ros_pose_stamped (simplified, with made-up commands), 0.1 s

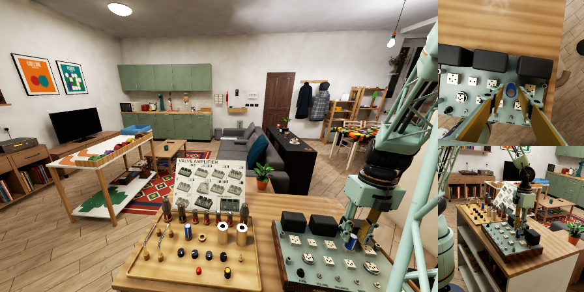R 346 -438 1019, 0 0 -100, -43 -90 0, 44. Base. Head -17 20. Camera 69 183 1545, 90 -27 -34, -29 -96 0
pose: {position: {x: 0.3465, y: -0.4384, z: 1.0193}, orientation: {x: 0.975, y: -0.220, z: 0.001, w: 0.001}}
gripper: {position: 0.0435}
base: {forward: 0.0000, left: 0.0000, turn_left: 0.000}
head: {pan: -0.290, tilt: 0.350}

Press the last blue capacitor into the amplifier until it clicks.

pose: {position: {x: 0.3484, y: -0.4344, z: 1.0565}, orientation: {x: 0.976, y: -0.220, z: 0.000, w: 0.000}}
base: {forward: 0.0001, left: 0.0000, turn_left: 0.000}
